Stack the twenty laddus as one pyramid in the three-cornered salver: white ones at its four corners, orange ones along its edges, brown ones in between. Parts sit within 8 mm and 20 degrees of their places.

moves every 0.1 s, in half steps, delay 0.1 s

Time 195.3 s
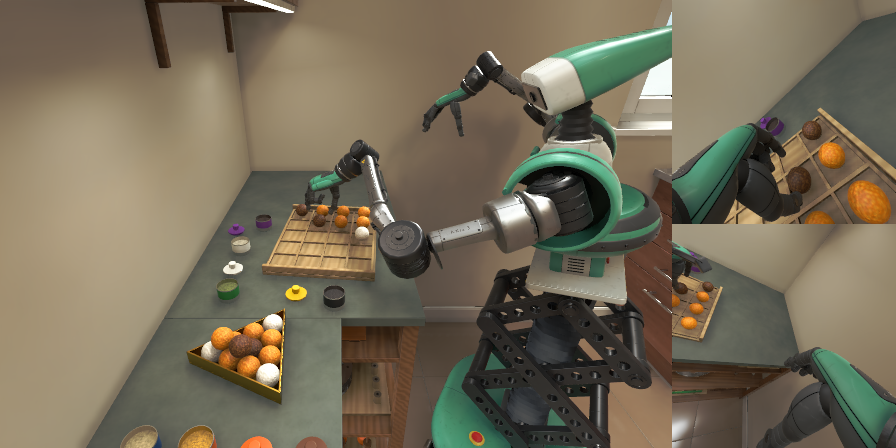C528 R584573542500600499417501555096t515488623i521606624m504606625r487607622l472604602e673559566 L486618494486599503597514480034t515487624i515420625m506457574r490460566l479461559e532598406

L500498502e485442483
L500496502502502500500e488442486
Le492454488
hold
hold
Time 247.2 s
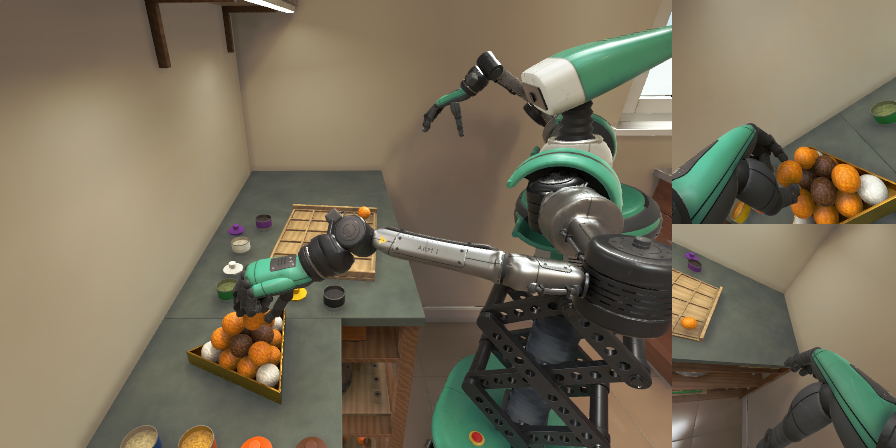C528 R584573542500600499417501555096t515488623i521606624m504606625r487607622l472604602e673559566 L463606366466594497594534508018t515477624i516430625m507457569r490459561l479460555e581564332

L496520499
L498508500
hold
hold
hold
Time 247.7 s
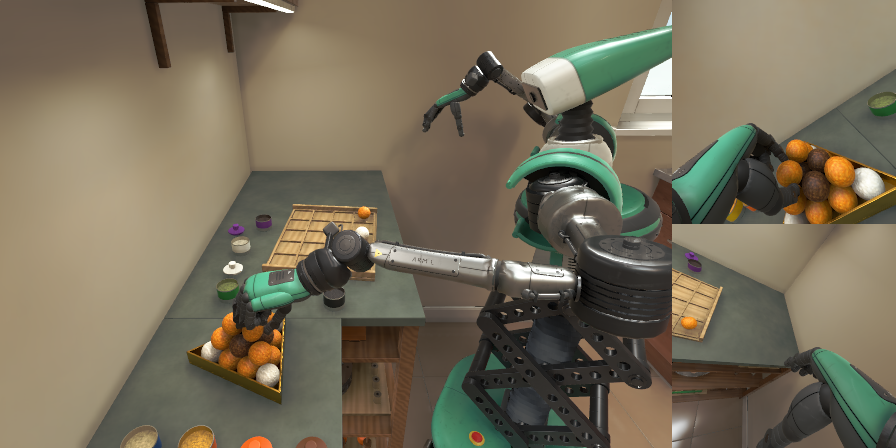C528 R584573542500600499417501555096t515488623i521606624m504606625r487607622l472604602e673559566 L463611366466594497594534508018t515477624i516430625m507457569r490459561l479460555e580565333

Lt501498500i500502500
L500496500t500501500i500500501
L500494500i500499500
L500492500t500502500i500498500
L502480500t500503500i500496499m500500501r500500501e502506498
L503464505t500504500i500495500
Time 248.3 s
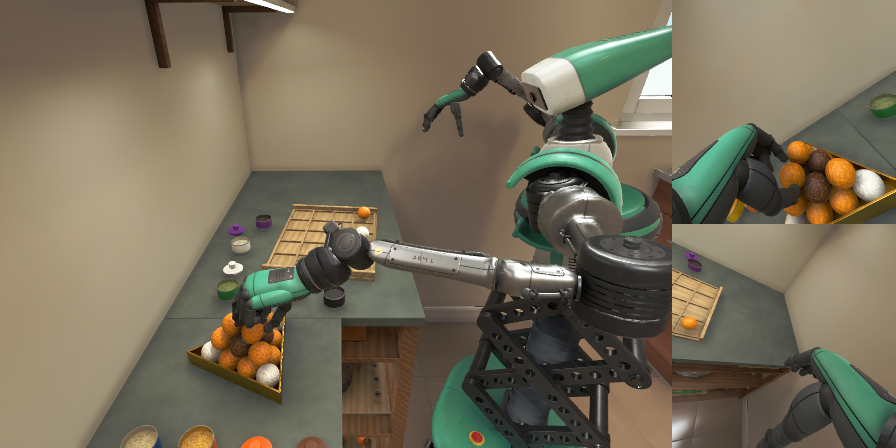C528 R584573542500600499417501555096t515488623i521606624m504606625r487607622l472604602e673559566 L463610366466594497594534508021t516479624i515429626m507457569r490459561l479460555e580565333

L512446526500502498500t500507500i500493500m500500503r500500502l500500502
L523440553500504498500i500494500m500500503r500500502l500501502
L534452581498506498500m500500503r500500502l500501503
L540474598498508498500t500502500m500500503r500500502
L542492607499510496500r500500502
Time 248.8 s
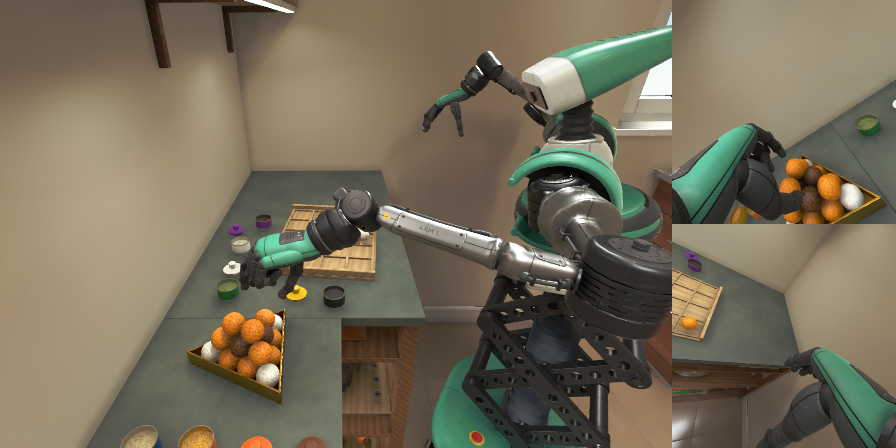C528 R584573542500600499417501555096t515488623i521606624m504606625r487607622l472604602e673559566 L468598377467594498594533505032t515486624i515420625m507457573r490459564l478461558e580565333

L544498609501510496500l501500501
L544500607501510494500
L544500607499512494500e454514518
L544500607499512494500e450520520
L544500609499512496500
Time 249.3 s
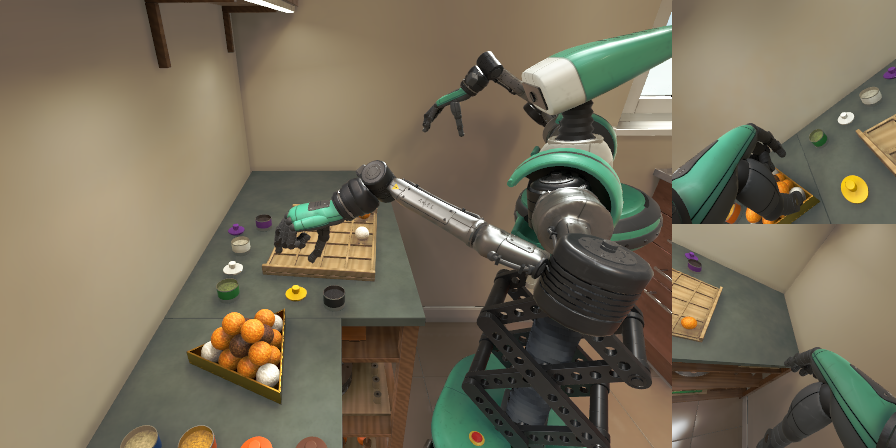C528 R584573542500600499417501555096t515488623i521606624m504606625r487607622l472604602e673559566 L479598404470595500595530496033t515486624i515420625m507457574r490459566l479461559e572566335

L544500609501512496500
L542500609499512494500
L542500607499512494500
L544500607499514494500
L544500607501514494500
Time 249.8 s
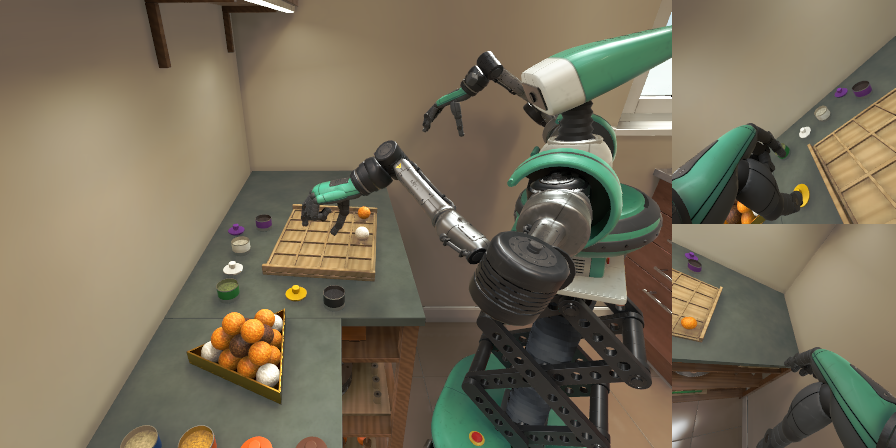C528 R584573542500600499417501555096t515488623i521606624m504606625r487607622l472604602e673559566 L490598431474597502596526486033t515486624i515420625m507457574r490459566l479461559e556571345

L544500607501514494500
L544500609499512496500e431518581
L544500607499512496500e438510589
L544498609499512494500
L542498607501512494500
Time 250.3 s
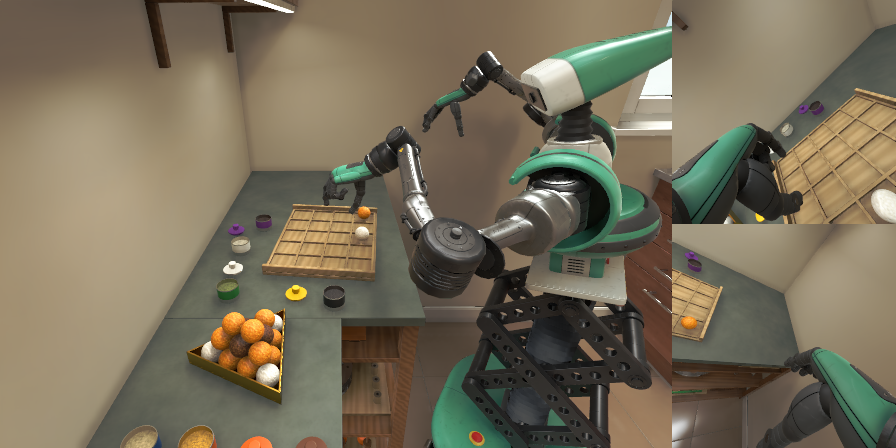C528 R583573542500600499417501555096t515488623i521606624m504606625r487607622l472604602e673559566 L501598458479598504594522475033t515486624i515420625m507457574r490459566l479461559e538576364

L544502607499512494500
L544502607499512496500
L544506607501512496500e476502601
L542516607501512496500e483502595
L541530601501512496500
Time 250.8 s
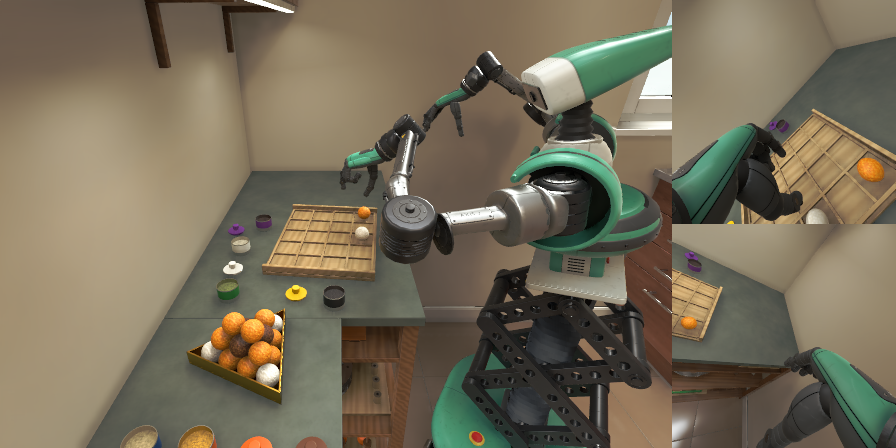C528 R584573543500600499417501555096t515488623i521606624m504606625r487607622l472604602e673559566 L512599485483598505592517465033t515486624i515420625m507457574r490459566l479461559e529578390

L540546594501510496500
L531566577501508496500
L523578557501508496500
L513572531500506498500
L506552513e504516503
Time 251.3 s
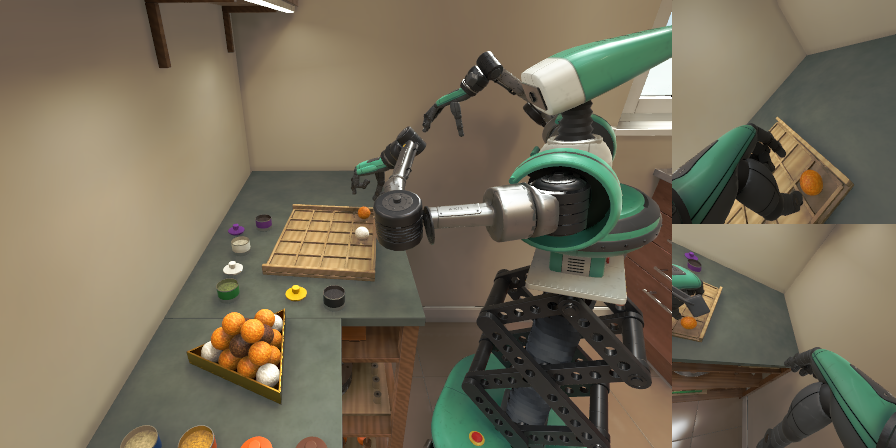C528 R584573543500600499417501555096t515488623i521606624m504606625r487607622l472604602e673559566 L521613505487599506590514458033t515486624i515420625m507457574r490459566l479461559e528583408

L500526502500502500500
L500508500
L500500498
hold
hold
L500524500t500495500i500505500
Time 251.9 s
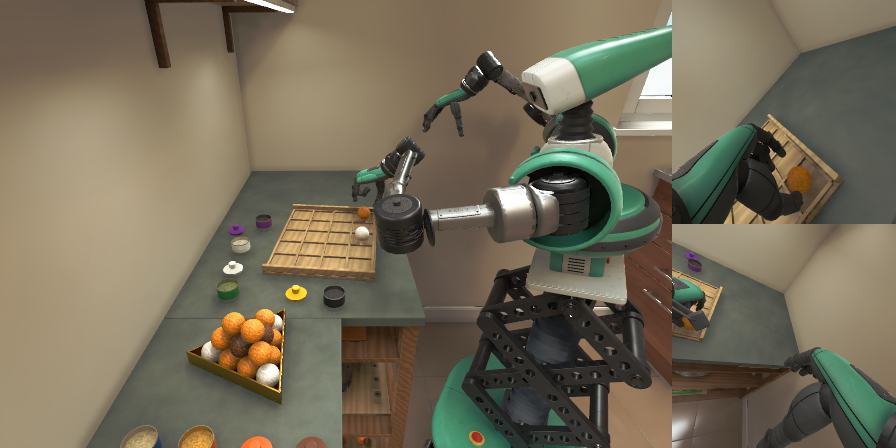C528 R584573542500600499417501555096t515488623i521606624m504606625r487607622l472604602e673559566 L521618506488599506589514457033t515486624i515420625m507457574r490459566l479461559e529585409

L502546498
L500546498t500495500i500505500
L500524498t500496500i500504500
Lt500496500i500504500
Lt499496500i499504500
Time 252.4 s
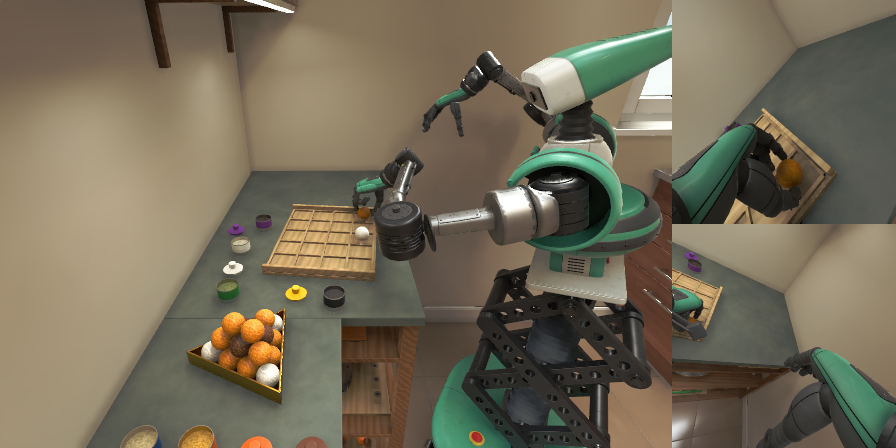C528 R584573542500600499417501555096t515488623i521606624m504606625r487607622l472604602e673559566 L521626505488599506589514457024t516480624i515427625m507457574r490459566l479461559e529589408

Lt499500500i499499500
Lt500497499i500503499m500500499
Li501504499m500500497r500500498l500500498
L500496500t501496500i501505500r500500497
L500484500t500496500m500500497l500500497
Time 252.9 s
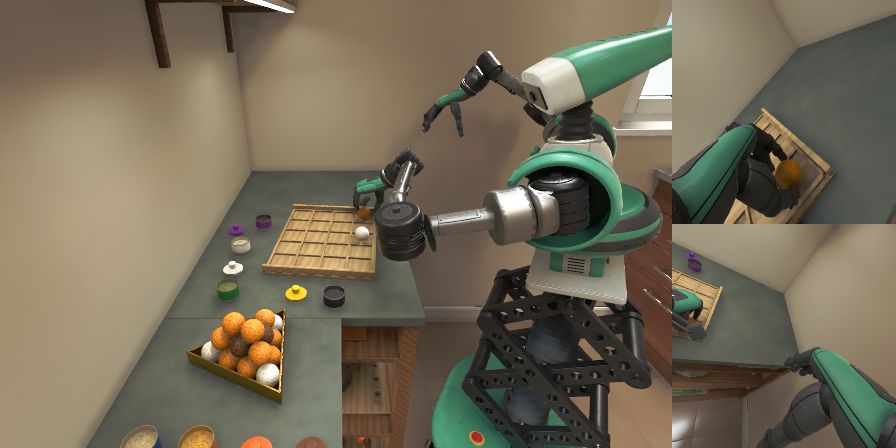C528 R584573542500600499417501555096t515488623i521606624m504606625r487607622l472604602e673559566 L521626505488599506589514457022t515479624i515428625m507457572r490459564l479461558e529589408

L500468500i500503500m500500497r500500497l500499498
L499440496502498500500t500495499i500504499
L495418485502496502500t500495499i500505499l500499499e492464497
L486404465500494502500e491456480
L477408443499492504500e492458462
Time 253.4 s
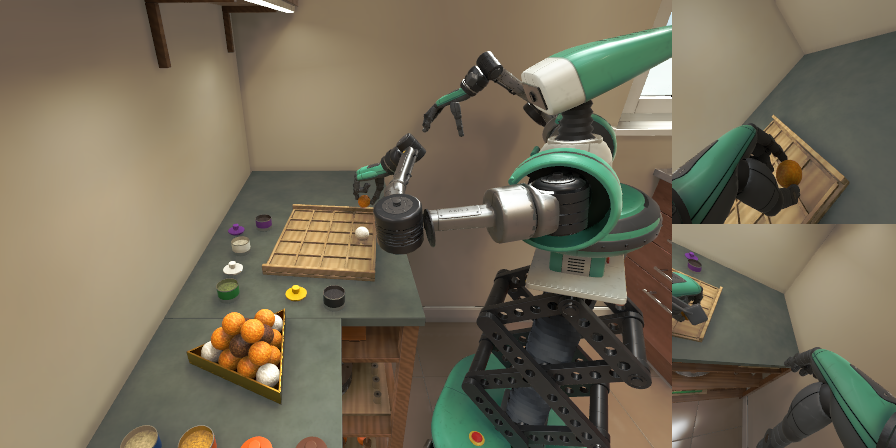C528 R584573543500600499417501555096t515488623i521606624m504606625r487607622l472604602e673559566 L520613504487599506590515459020t515478624i515429625m507457569r490459561l478460555e528585408

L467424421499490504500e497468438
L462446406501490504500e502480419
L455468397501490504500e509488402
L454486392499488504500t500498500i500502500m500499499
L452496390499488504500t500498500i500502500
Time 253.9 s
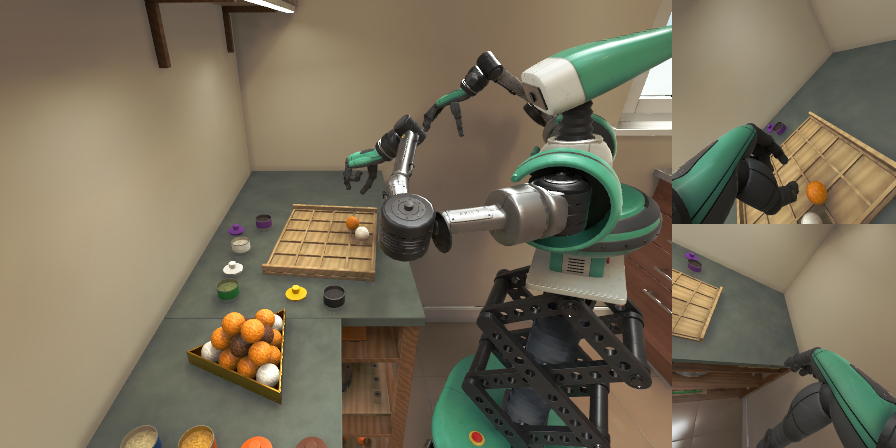C528 R584573542500600499417501555096t515488623i521606624m504606625r487607622l472604602e673559566 L511598482483598506592518466014t515474624i515433625m507457569r490459561l478460555e528578391

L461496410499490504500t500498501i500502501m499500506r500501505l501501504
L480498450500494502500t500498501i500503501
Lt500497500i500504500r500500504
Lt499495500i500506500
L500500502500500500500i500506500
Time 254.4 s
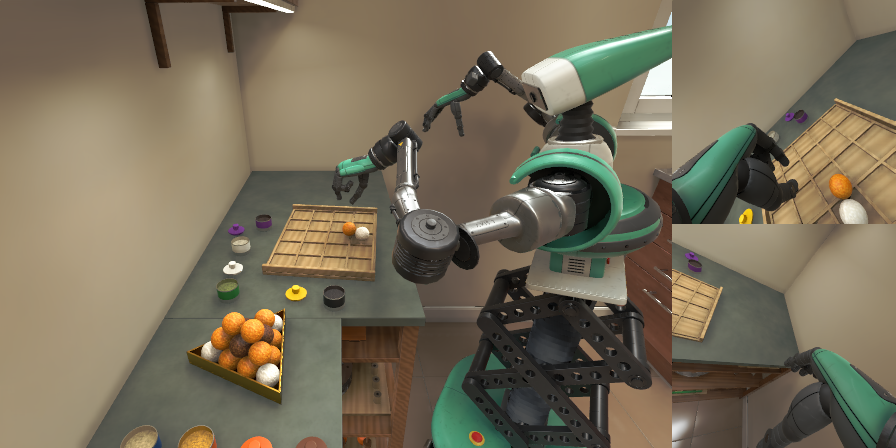C528 R584573542500600499417501555096t515488623i521606624m504606625r487607622l472604602e673559566 L505598468481598505594520472009t515471624i515437626m506457574r490460566l479461559e533577375

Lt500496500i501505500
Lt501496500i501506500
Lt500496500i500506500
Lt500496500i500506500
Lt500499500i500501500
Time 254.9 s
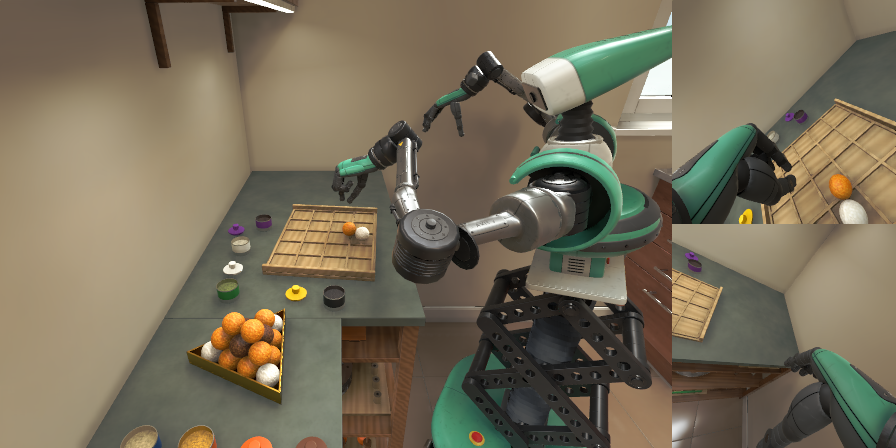C528 R584573542500600499417501555096t515488623i521606624m504606625r487607622l472604602e673559566 L504598468481598505594520472000t515464624i516446626m506457574r490460566l479461559e533577375

L502498500498508500500t500507500i498488500
L502498502498518498500t500513500i499483500
L501498504498524498500t500517500i499481500
L503498509498528498500t500517500i500481499
L504498513496532497500
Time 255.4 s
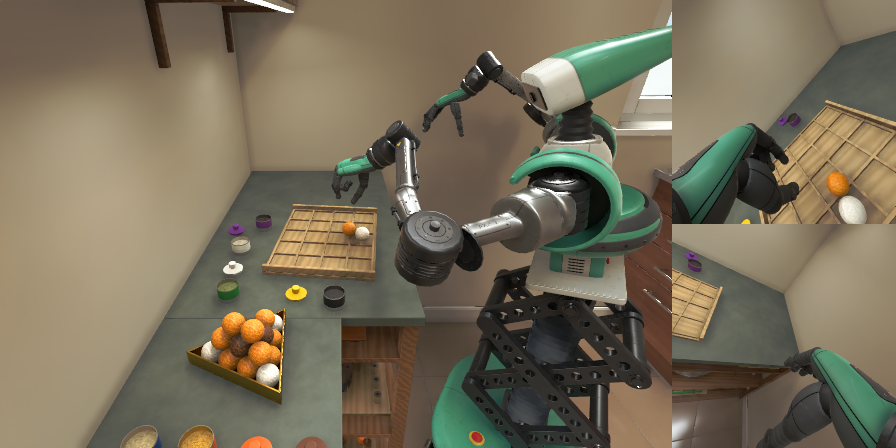C528 R584573542500600499417501555096t515488623i521606624m504606625r487607622l472604602e673559566 L505598469483598506590518460020t515478625i515429626m506456574r490460566l479461559e534577373

L505500515496534497500
L507500517496534497500
L508500522497536495500
L508504522497538495500
L506514521497538495500
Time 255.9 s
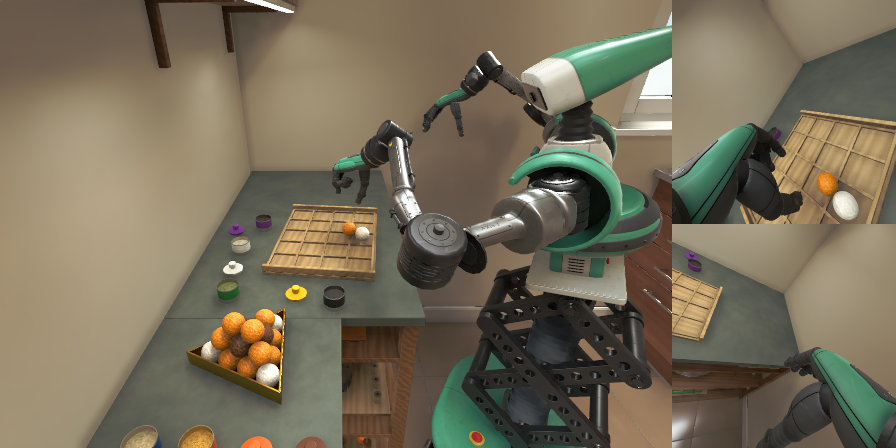C528 R584573542500600499417501555096t515488623i521606624m504606625r487607622l472604602e673559566 L507598473488599507575514435034t515487624i515420625m506456574r490460566l479461559e535578371

L505526515496538497500
L504532511496538497500
L501536506497536495500
L499536504499536496500
L499536504499534496500e503504494
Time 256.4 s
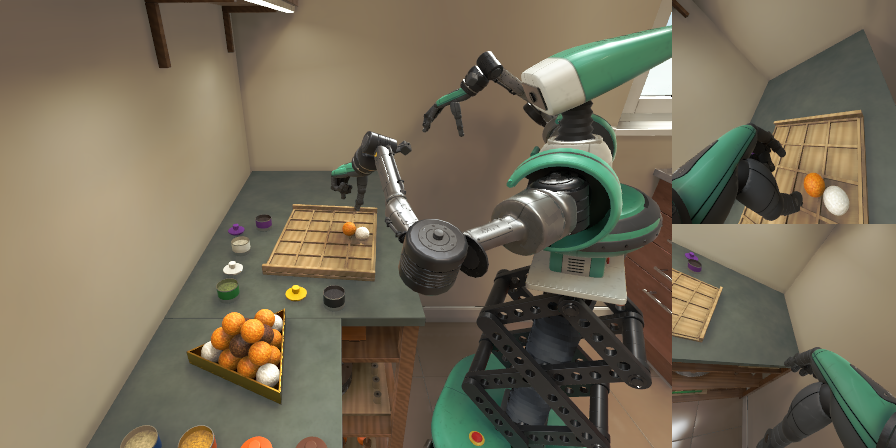C528 R584573542500600499417501555096t515488623i521606624m504606625r487607622l472604602e673559566 L508605476494600507550509414034t515487624i515419625m506456574r490460566l479461559e535580370

L500534502496534497500
L500530502496532497500
L500528502496530497500
L500524500498522498500
L500520500498516498500
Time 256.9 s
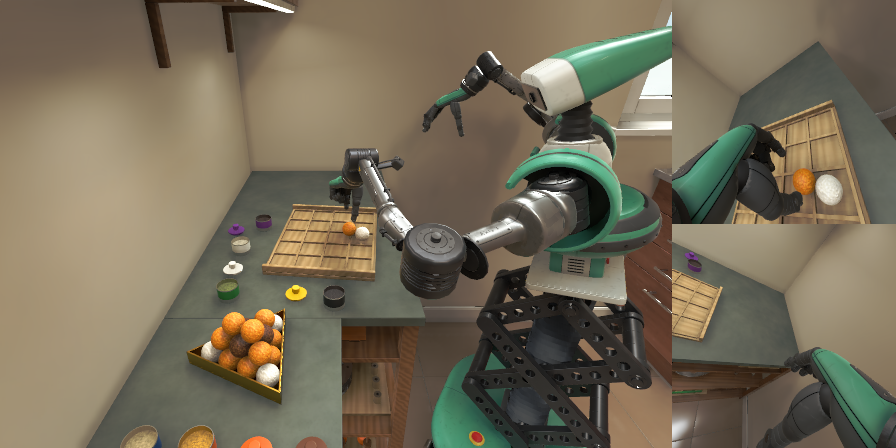C528 R584573542500600499417501555096t515488623i521606624m504606625r487607622l472604602e673559566 L508613477498600505524506403034t515487624i515419625m506456574r490460566l479461559e535582370

L500518500
L500514500500504500500
L500510500
hold
L500502500
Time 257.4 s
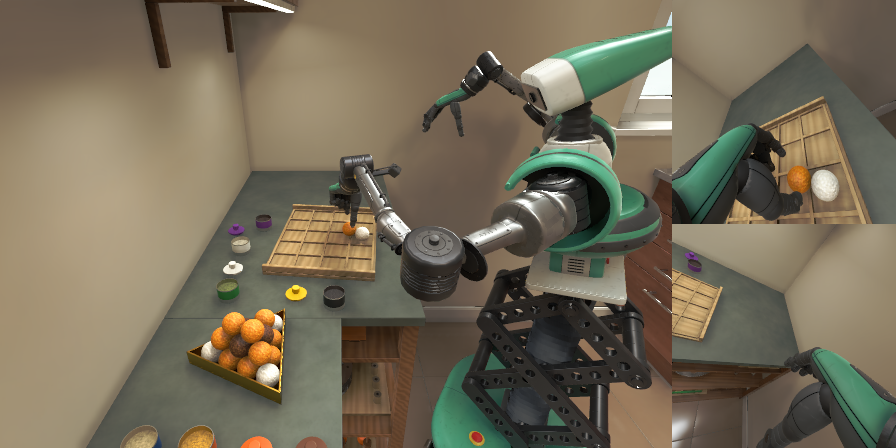C528 R584573542500600499417501555096t515488623i521606624m504606625r487607622l472604602e673559566 L508617477499600505519505402034t515487624i515419625m506456574r490460566l479461559e535583371

hold
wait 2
L500524498t500495500i500504500
L500544498t500494500i500505500
L500544498i500505500
L498522500t500496500i500505500
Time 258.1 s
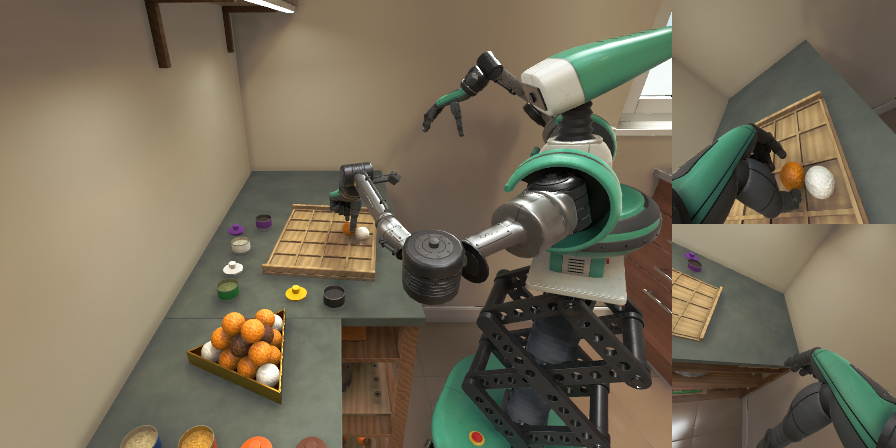C528 R584573542500600499417501555096t515488623i521606624m504606625r487607622l472604602e673559566 L508623477499600505519505402027t515482624i515423625m506457574r490460566l479461559e536584370

L498508500t500496500i500505500
Lt500496500i500505500
Lt500496500i500502500
Lt500497499i500503499m500500499r500500499
Lt500497499i500504499m501500497r500500497l500500498
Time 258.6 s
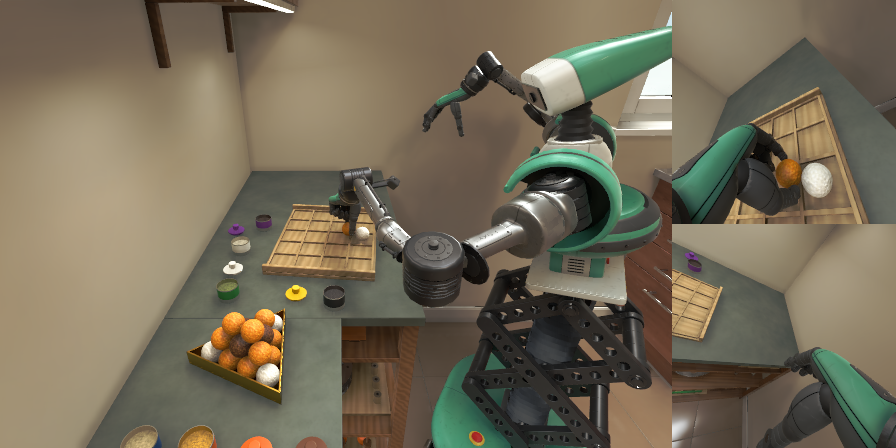C528 R584573542500600499417501555096t515488623i521606624m504606625r487607622l472604602e673559566 L508624477499600505519505402022t515479625i515427626m506457574r490460566l479461559e536585370

Lt500496499i500506499
Lm500500497r500500497l500500497
Li500504500m500500497
Lr500499498l500499498
hold
hold
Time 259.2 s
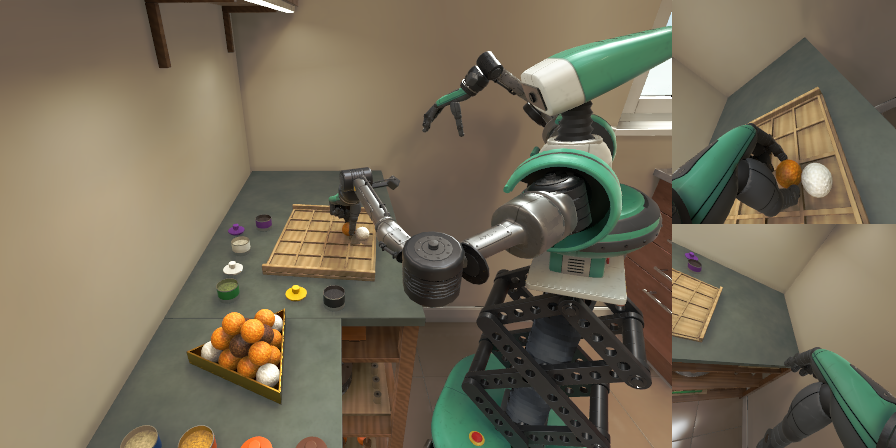C528 R584573542500600499417501555096t515488623i521606624m504606625r487607622l472604602e673559566 L508625477499600505519505402021t515478624i515429625m506457569r490460562l479460556e536585370

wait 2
L502494498
L502486498
L500474500
L500462500
L500450500t500495499i500504499m500500499r500500499
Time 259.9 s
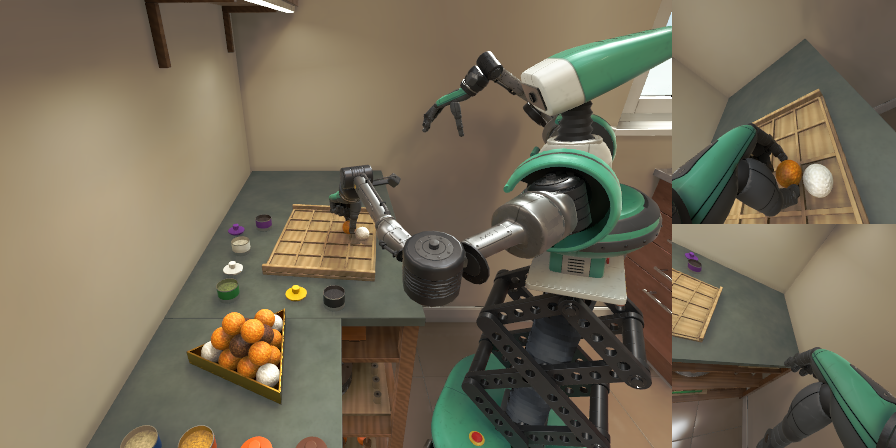C528 R584573542500600499417501555096t515488623i521606624m504606625r487607622l472604602e673559566 L508622477499600505519505402020t515478624i515429626m507457569r490459561l478460555e536585370

L502444500
L502446500500498500500
L500458500500496500500
L497460491502490502500e501480492
L494452479502482502500
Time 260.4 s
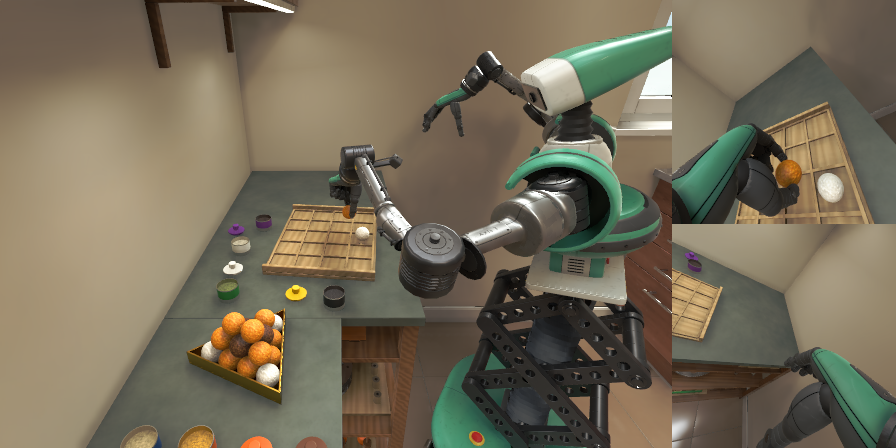C528 R584573542500600499417501555096t515488623i521606624m504606625r487607622l472604602e673559566 L508610477499600505521505402019t515477624i515429625m507457568r490459560l478460555e535582371

L485444459503474505500
L475452437503472505500
L468466419505470505500
L463480412505470505500
L463492410503468507500
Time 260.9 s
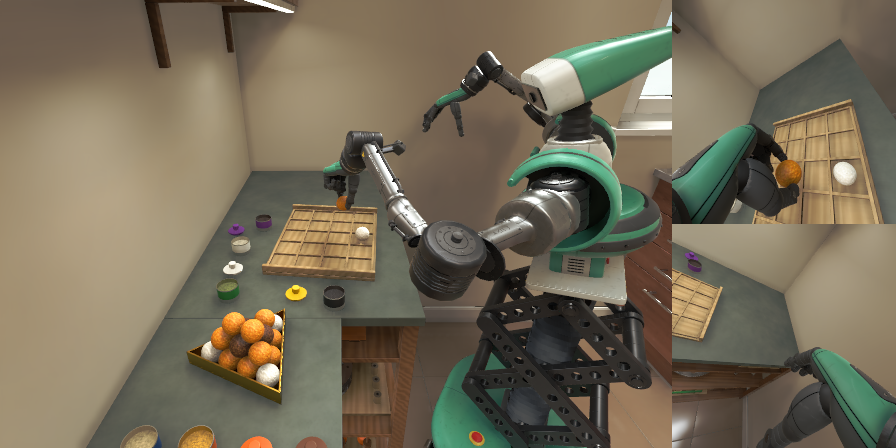C528 R584573543500600499417501555096t515488623i521606624m504606625r487607622l472604602e673559566 L503599465494600507540509409019t515477624i515429625m507457568r490459560l478460555e540577362

L463498410503466507500
L463498410505464507500
L463500410505464507500
L463500410503462507500
L463500410503462507500
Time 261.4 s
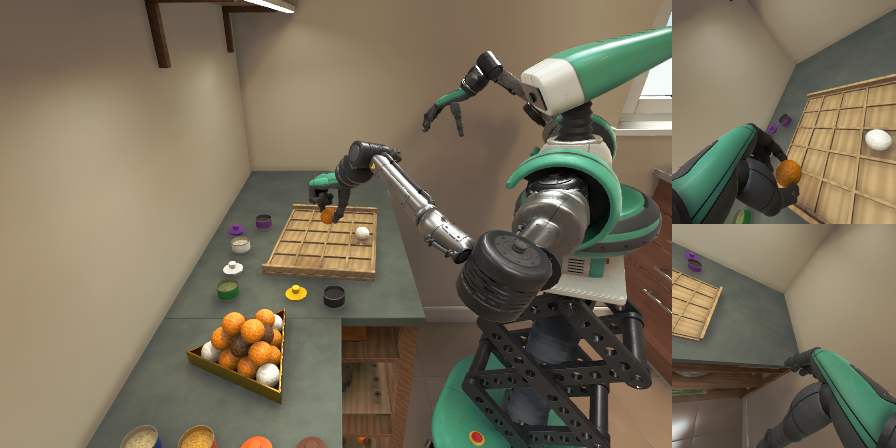C528 R584573542500600499417501555096t515488623i521606624m504606625r487607622l472604602e673559566 L493598443486599509564516425019t515477624i515429625m507457568r490459560l478460555e554572346

L465500413505462507500t499497500i501504499
L465498413505462507500
L463498412505462507500
L463498412505464507500e538490482
L463500412505464507500e535492484
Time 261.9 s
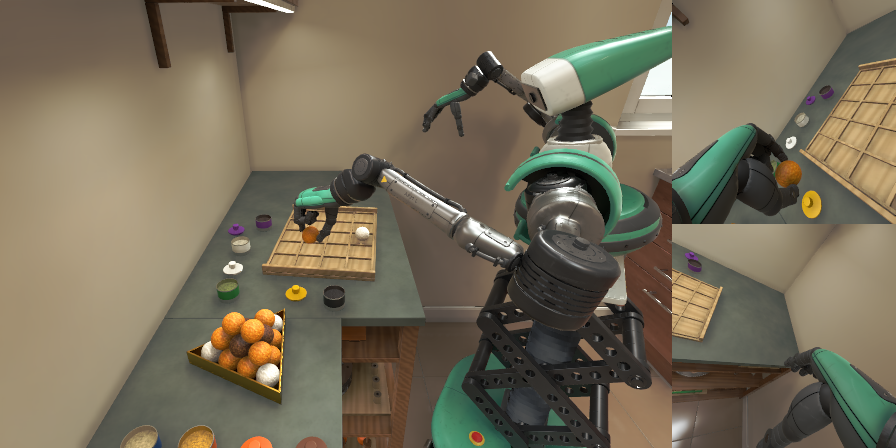C528 R584573542500600499417501555096t515488623i521606624m504606625r487607622l472604602e673559566 L483598421478597507584523451019t514477624i515430625m507457568r490459560l478460555e566566338

L463500412505464507500e531494487
L463500412503464507500
L463498412503466507500
L463498410503466507500t501496499i500503500
L463500412503468505500
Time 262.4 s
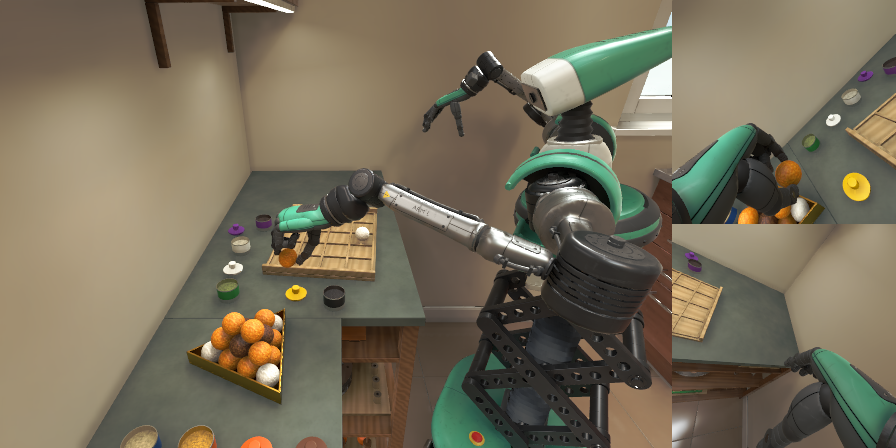C528 R584573542500600499417501555096t515488623i521606624m504606625r487607622l472604602e673559566 L473598398471596503593529479019t514477624i515430625m507457568r490459560l478460555e574564335

L464502415503470505500
L467504423503474505500
L472508438503478505500
L481512458501484504500
L492510478
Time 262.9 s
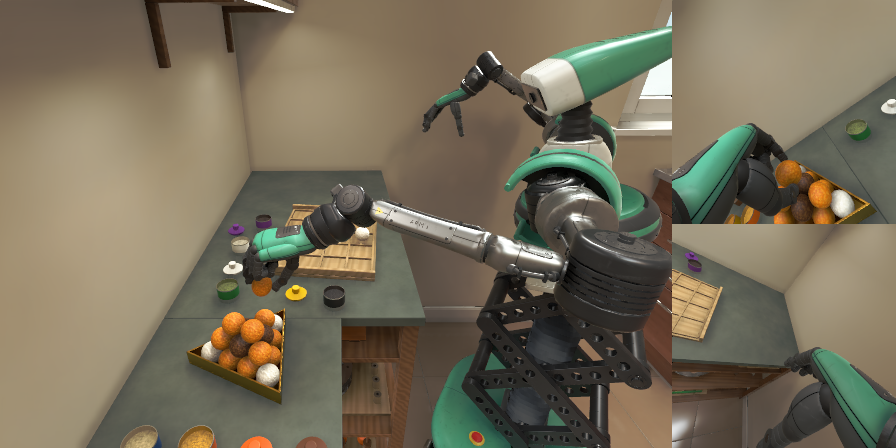C528 R584573542500600499417501555096t515488623i521606624m504606625r487607622l472604602e673559566 L464599378467594498594533503019t514477624i515430625m507457568r490459560l478460555e576563334

L497506491500496502500
hold
hold
hold
L500514502
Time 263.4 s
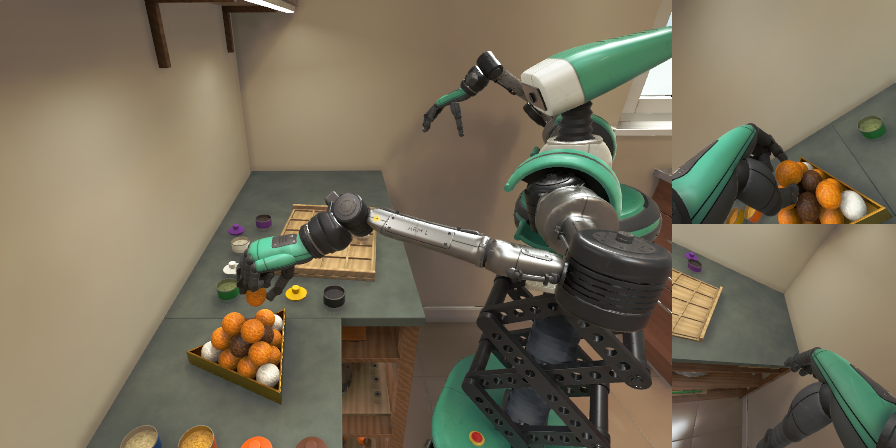C528 R584573542500600499417501555096t515488623i521606624m504606625r487607622l472604602e673559566 L463601375466594497594534507019t514477624i515430625m507457568r490459560l478460555e576563334

L498532502
L496544501
L494544501
L494532501
L496522501
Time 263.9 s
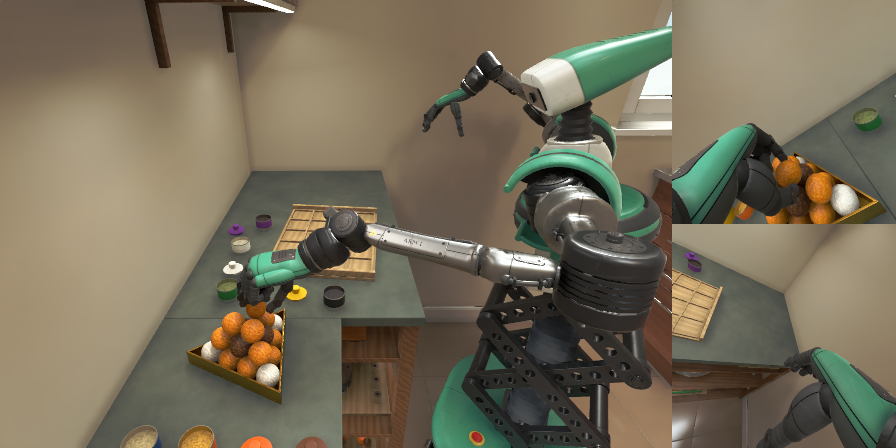C528 R584573542500600499417501555096t515488623i521606624m504606625r487607622l472604602e673559566 L462609376466594497594534507019t514477624i515430625m507457568r490459560l478460555e575564334

hold
hold
hold
Lt501497500
L500496500t500499500i500501500
Lt500501500i500499500
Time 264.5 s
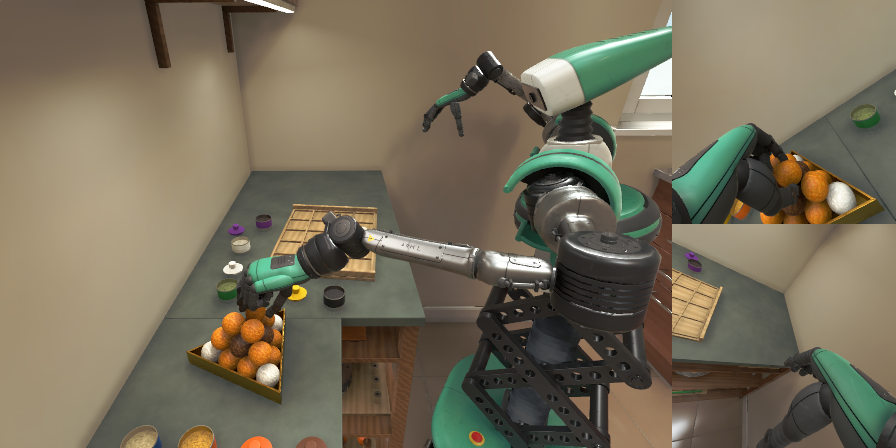C528 R584573542500600499417501555096t515488623i521606624m504606625r487607622l472604602e673559566 L462611376466594497594534507019t515477624i515430625m507457568r490459560l478460555e574564335

L500492500t500501500i500498500
L502480500t500502500i500498500e502506498
L504464503t500505500i500495500m500500502r500500501l500500501
L515448521500500498500t500508500i500492500m500500504r500500502l500500502
L527442545500502498500m500500505r500501503
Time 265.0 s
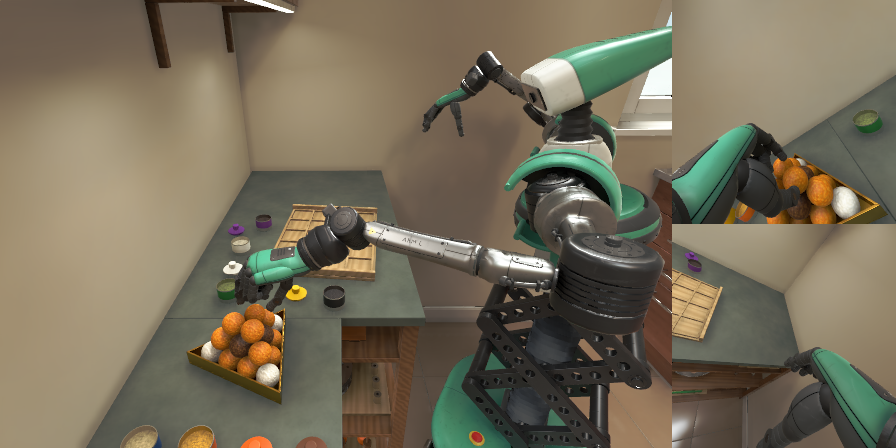C528 R584573542500600499417501555096t515488623i521606624m504606625r487607622l472604602e673559566 L462606376466594497594534507025t514481624i515425625m507457569r490459561l478460556e575565334

L540452572501506496500r500501503l500500502
L550472588501506496500m500500502r500500502
L554488597499508494500r500500502l500500501
L554496599499508494500l501501502
L554500599499510494500m500500501
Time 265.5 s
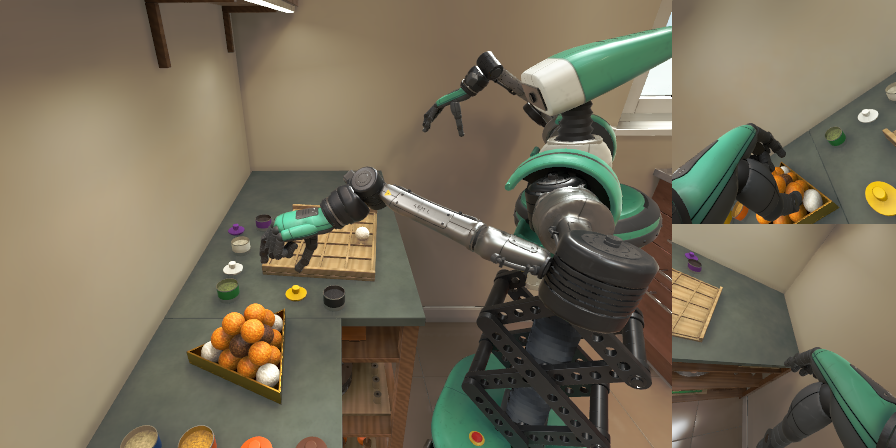C528 R584573542500600499417501555096t515488623i521606624m504606625r487607622l472604602e673559566 L473598396469595498595531503033t514486624i515420625m507457574r490460565l478460558e573565335

L554500599501508494500r500500501
L556500599501510494500
L556500599499510492500
L556502597499510492500
L554500599499510492500
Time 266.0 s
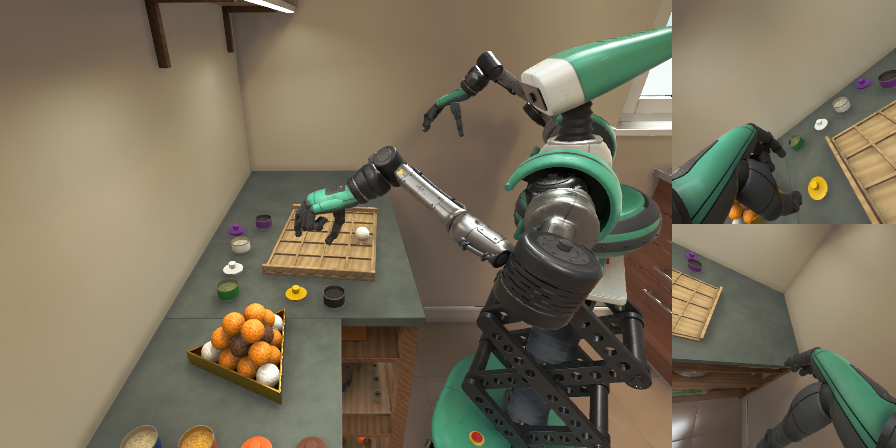C528 R584573542500600499417501555096t515488623i521606624m504606625r487607622l472604602e673559566 L487598420474596500596526495033t514486624i515420625m507457574r490460566l479461560e562568340

L554500599501510492500
L554500599499510492500e430524563
L554502597499510494500e433520571
L554502599499510494500e435518582
L556512597499510494500e440522589
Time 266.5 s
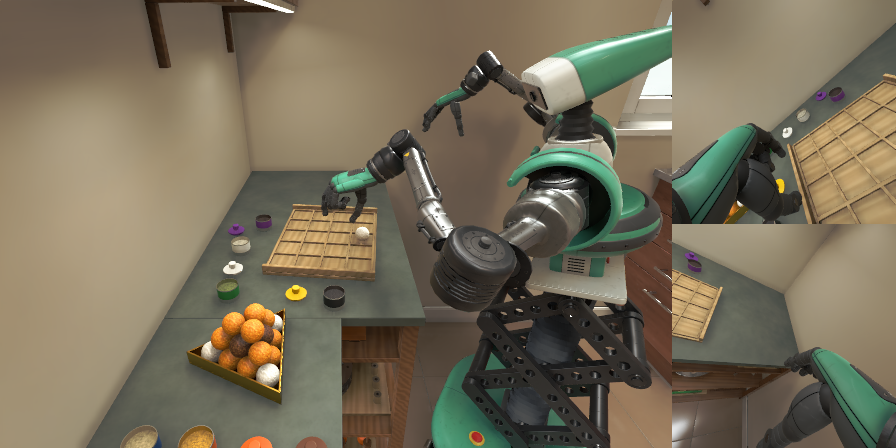C528 R584573542500600499417501555096t515488623i521606624m504606625r487607622l472604602e673559566 L501598445479598502597521487033t514486624i515420625m507457574r490460566l479461560e545574355

L554516597501508494500
L551536592501508494500
L546550585501508494500
L537568565499508494500
L526578547499506494500
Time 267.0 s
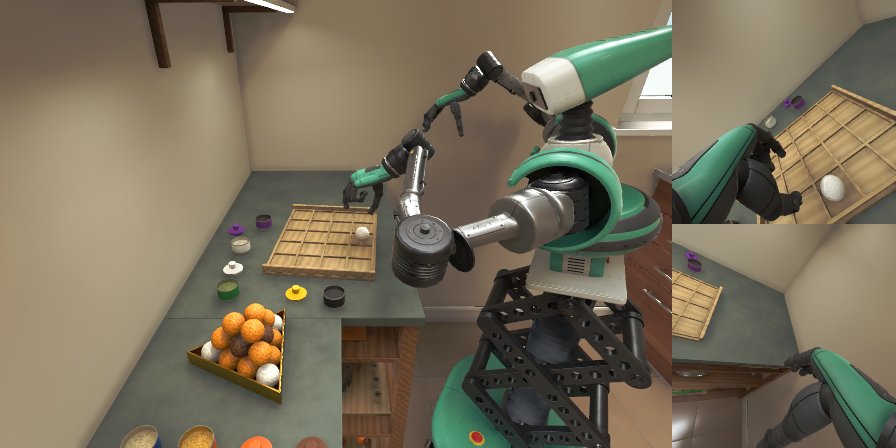C528 R584573543500600499417501555096t515488623i521606624m504606625r487607622l472604602e673559566 L514606468484599503597516480033t514486624i515420625m507457574r490460566l479461560e532581377

L514570525501504496500e500522512
L506550509
L502524500
L500508500
hold
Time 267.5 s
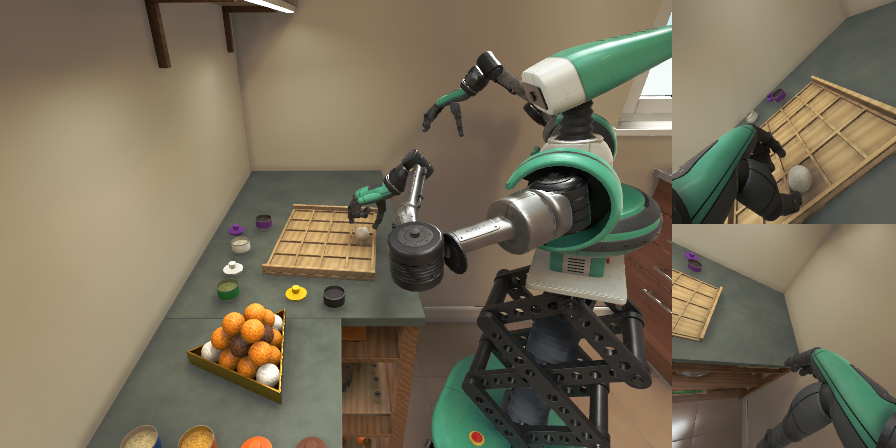C528 R584573542500600499417501555096t515488623i521606624m504606625r487607622l472604602e673559566 L517619472487599503596514477033t514486624i515420625m507457574r490460566l479461560e532586381

hold
hold
L500524500t500495500i500505500
L500544502
L500544502i500505500
L500522502t500496500i500505500
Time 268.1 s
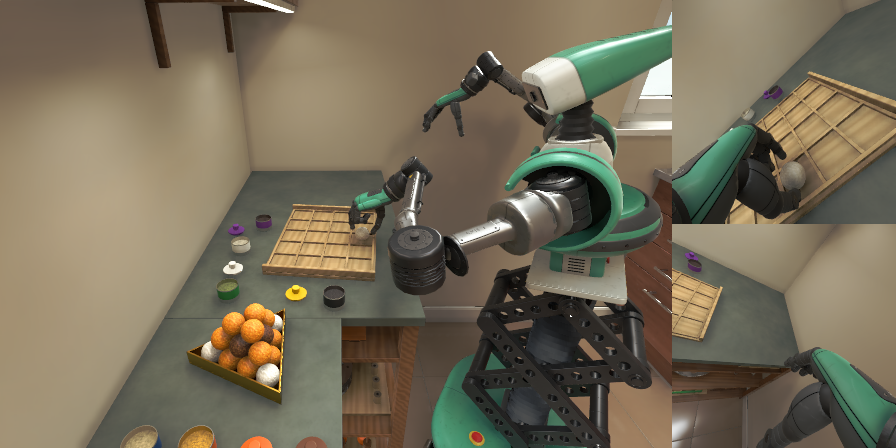C528 R584573542500600499417501555096t515488623i521606624m504606625r487607622l472604602e673559566 L517624473487599503596514477027t515482624i515424625m507457574r490460566l479461560e532588381

L500510500i500505500
Lt500497500i500505500
Lt501500500i500502500
Lt501497499i501504499m500500498r500500498l500500498
Lm500500497r500500497
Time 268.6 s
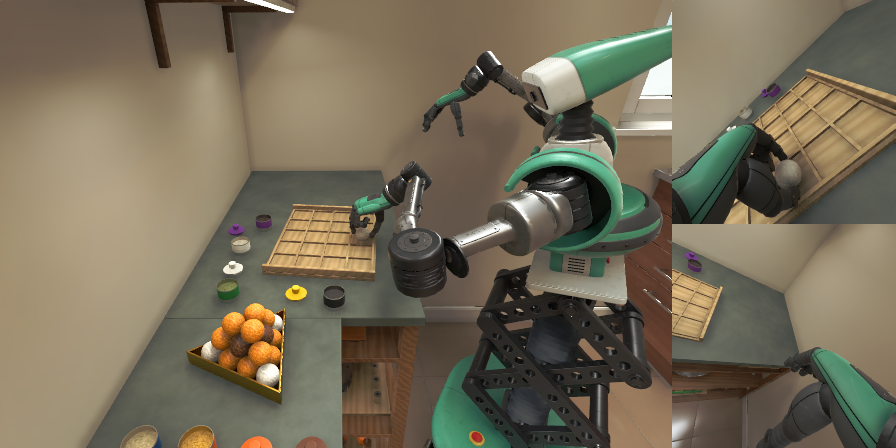C528 R584573542500600499417501555096t515488623i521606624m504606625r487607622l472604602e673559566 L517626473487599503596514477023t515480624i515428626m507457574r490460566l479461560e533589381

Lt500495499i500504499m500500497l500500497
Lt500495500m500500497r500500497
Lm500500497l500499498
Lr499499498
Li501504500
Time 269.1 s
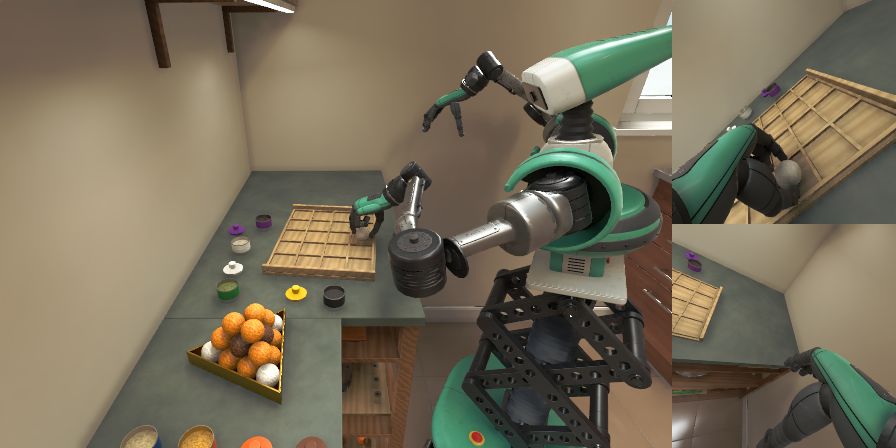C528 R584573542500600499417501555096t515488623i521606624m504606625r487607622l472604602e673559566 L517626473487599503596514477021t515479624i515429625m507457569r491460562l479460556e533590381

hold
hold
hold
L502496500
L502486500t499495499i500505499
L500470500
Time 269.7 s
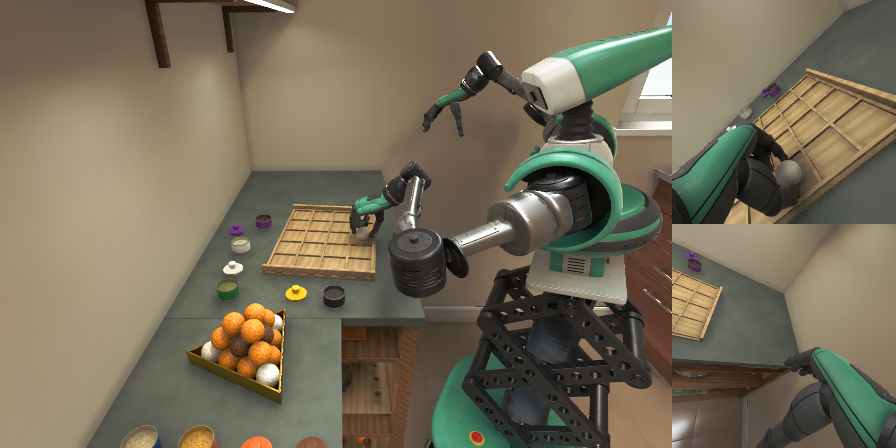C528 R584573542500600499417501555096t515488623i521606624m504606625r487607622l472604602e673559566 L517626473487599503596514477020t515479624i515430625m507457569r490459561l478460555e533589381

L500444500
L500420498500500502500
L496402489500496502500e489462502
L490396476499494504500e493456495
L477402455499494504500
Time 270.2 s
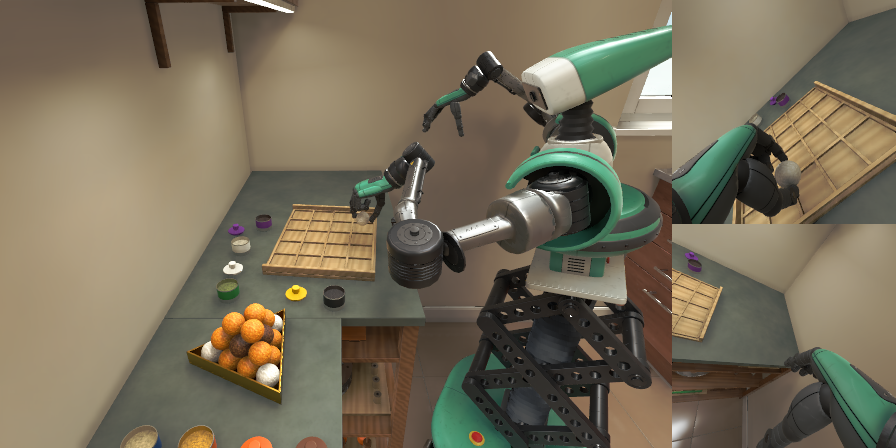C528 R584573542500600499417501555096t515488623i521606624m504606625r487607622l472604602e673559566 L517611472486599503596515478019t514478624i515430625m507457569r490459561l478460555e531585382

L469414436499494504500
L458436417501492504500t501496500
L451454408501492506500
L448474402501492506500
L447484399499492506500
